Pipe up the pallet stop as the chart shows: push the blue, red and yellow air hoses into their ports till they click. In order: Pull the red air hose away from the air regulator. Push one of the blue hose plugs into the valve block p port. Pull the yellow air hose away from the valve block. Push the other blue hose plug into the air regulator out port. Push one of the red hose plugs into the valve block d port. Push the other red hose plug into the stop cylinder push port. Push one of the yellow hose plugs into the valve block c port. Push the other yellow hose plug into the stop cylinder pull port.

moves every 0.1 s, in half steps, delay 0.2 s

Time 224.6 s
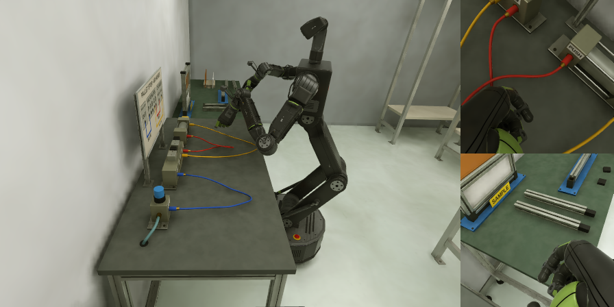C529 R527631691448578465476526594013t517527606i518567608m507543574r490540566l478539560e611606736 L495645595473564572546443568033t515486608i516421609m507456574r490460566l479461559e552643524

L502498499
hold
hold
hold
hold
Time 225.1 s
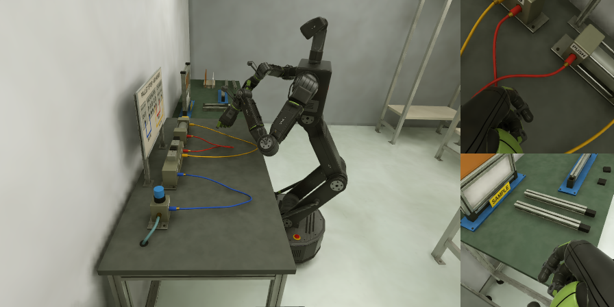C529 R527631691448578465476526594013t517527606i518567608m507543574r490540566l478539560e611606736 L495645595473564572546443568033t515486608i516421609m507456574r490460566l479461559e552643524

hold
hold
hold
hold
